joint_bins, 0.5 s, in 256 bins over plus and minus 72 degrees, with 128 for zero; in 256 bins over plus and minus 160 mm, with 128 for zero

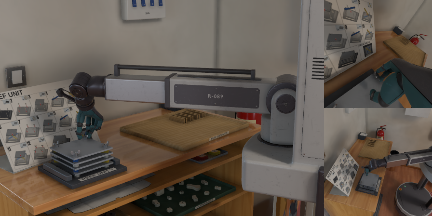R joints -10 91 183 -30 -83 102, 783 38 117, 19 16 -97, 7 -99 -15, 42, tips 15 27 122, 24 94 122, 5 73 123, -9 31 78, -19 32 70. Torso joints 684. Base. Camera -170 1301 627, 43 -87 -25, -90 -44 -1

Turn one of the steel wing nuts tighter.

127 128 140 128 121 139 78 128 128 128 128 128 128 128 128 128 128 128 128 128 128 128 128 128 128 128
